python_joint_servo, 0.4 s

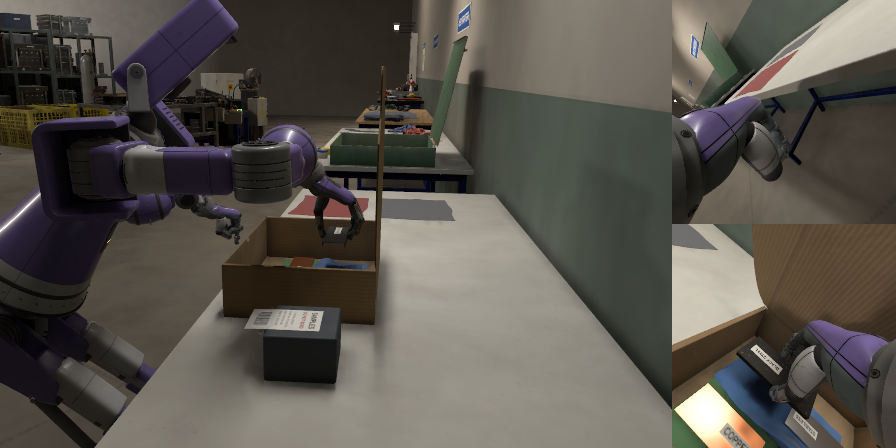R joints 126 30 -90 114 55 -81 86, 530 1 906, 1 8 -100, 100 7 1, 46, tips 15 16 124, 21 80 125, 4 75 126, -13 71 121. L joints -17 18 47 137 26 -52 24, 275 476 752, 21 14 -97, -80 -55 -25, 0, tips 21 -44 80, 18 -48 125, 6 -44 75, -10 -40 66. Torso joints 319. Base. Camera 381 -1246 1251, 11 96 -25, 99 -11 1
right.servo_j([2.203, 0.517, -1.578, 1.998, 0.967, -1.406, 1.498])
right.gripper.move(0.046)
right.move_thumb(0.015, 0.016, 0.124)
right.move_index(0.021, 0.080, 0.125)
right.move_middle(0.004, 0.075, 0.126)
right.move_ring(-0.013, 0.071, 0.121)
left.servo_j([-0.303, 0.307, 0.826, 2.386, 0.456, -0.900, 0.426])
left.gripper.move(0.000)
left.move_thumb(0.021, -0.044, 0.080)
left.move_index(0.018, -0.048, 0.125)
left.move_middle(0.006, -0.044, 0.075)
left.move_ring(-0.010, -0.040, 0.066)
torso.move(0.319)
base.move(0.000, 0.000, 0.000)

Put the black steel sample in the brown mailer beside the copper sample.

right.servo_j([2.098, 0.489, -1.629, 1.962, 0.833, -1.357, 1.533])
right.gripper.move(0.032)
right.move_thumb(0.016, 0.036, 0.121)
right.move_index(0.021, 0.067, 0.124)
right.move_middle(0.004, 0.067, 0.124)
left.servo_j([-0.304, 0.307, 0.827, 2.386, 0.457, -0.900, 0.426])
left.move_middle(0.007, -0.043, 0.075)
left.move_ring(-0.010, -0.040, 0.067)
